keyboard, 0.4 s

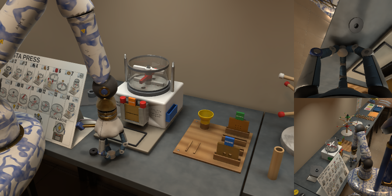R -130 630 762, 0 100 0, 45 0 89, 20, tips 0 -18 145, 14 9 145, -16 9 145. Base. Camera 654, -1 48 88, 100 2 0

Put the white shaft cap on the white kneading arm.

> r3 x15
